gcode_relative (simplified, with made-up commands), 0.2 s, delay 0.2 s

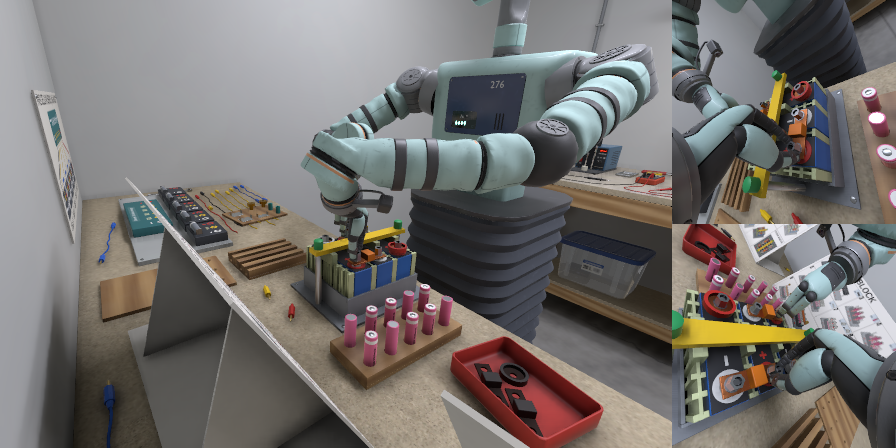R 422 -57 123, 0 -1 -100, 79 61 -1, 3, tips 12 29 104, 13 53 105, 5 37 55. L 477 47 124, 0 0 -100, 80 60 0, 4, tips 12 -27 105, 14 -51 105, 5 -37 55. Base. Camera 832 476 378, -55 -76 -34, -81 58 2

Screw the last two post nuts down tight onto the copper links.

T1 G91 G1 X-0.3 Y0.2 Z0.6 A0.2 B0.0 C24.4 S6.5
T2 G91 G1 X0.2 Y1.1 Z-0.4 A0.2 B-0.4 C24.7 S9.3
T2 M100 (thumb) 0.0 2.3 0.0
T2 M100 (index) 0.1 -1.8 -0.1
